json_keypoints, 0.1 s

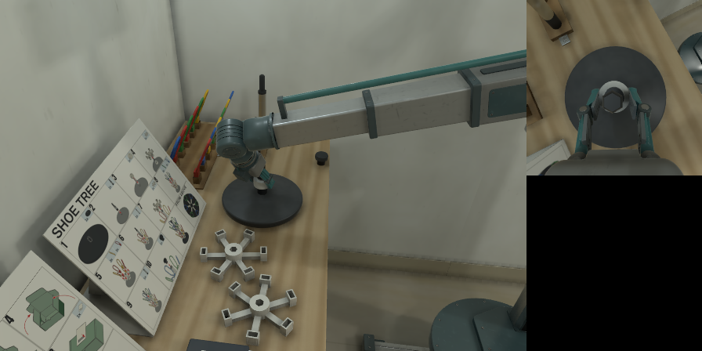R 787 -64 79, -22 -49 -84, -91 42 0, 44. Base. Camera 652 834 749, 12 -80 -59, -99 -14 -1
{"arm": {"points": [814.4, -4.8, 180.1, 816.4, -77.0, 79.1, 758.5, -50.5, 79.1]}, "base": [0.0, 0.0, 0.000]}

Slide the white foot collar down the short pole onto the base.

{"arm": {"points": [800.8, 0.4, 174.9, 813.0, -68.9, 73.9, 759.7, -57.5, 74.3]}}
